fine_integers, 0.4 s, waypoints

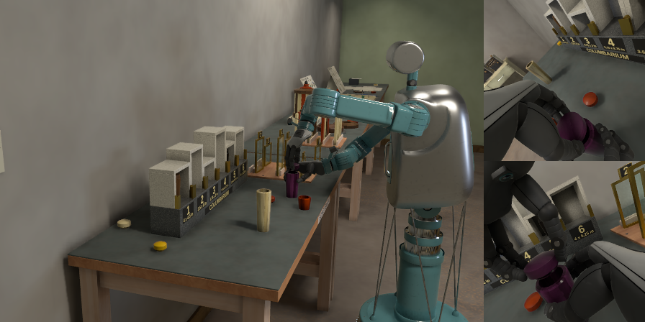R 501 183 62, 39 84 -38, 91 -43 0, 44, tips 15 16 124, 21 76 125, 4 76 125. L 500 186 120, 3 0 -100, -17 -99 -1, 42, tips 15 -18 124, 21 -76 125, 4 -74 125. Base. Camera 94 2041 612, 30 -92 -25, -95 -32 1
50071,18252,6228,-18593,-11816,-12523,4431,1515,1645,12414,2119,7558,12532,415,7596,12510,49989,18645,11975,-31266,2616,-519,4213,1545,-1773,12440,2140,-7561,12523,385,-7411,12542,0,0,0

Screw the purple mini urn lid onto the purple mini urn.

50165,18218,6132,-18593,-11813,-12523,2929,1621,3286,12118,2031,6466,12344,426,7043,12400,49924,18609,10562,-31202,2598,-1288,2743,1602,-3420,12148,2121,-6479,12330,414,-6876,12423,6,26,1
